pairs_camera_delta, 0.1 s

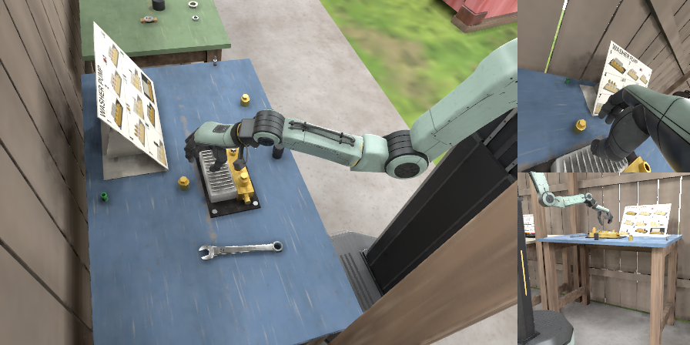R -157 -31 1061, -29 55 78, -85 -52 5, 45, tips 20 24 148, 31 88 150, 8 88 150, -13 49 79. Base. Camera 1817, 11 -59 -80

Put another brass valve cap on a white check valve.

position x=-14 y=-1 z=+2 rotation rx=+1.4 ry=-4.5 rz=-8.4 grip=+1 thumb thumb_x=+0 thumb_y=+0 thumb_z=+0 index index_x=+0 index_y=+0 index_z=+0 middle middle_x=+0 middle_y=+0 middle_z=+0 ring ring_x=+0 ring_y=+0 ring_z=+0 | base forward=+0 left=+0 turn_left=+0.0
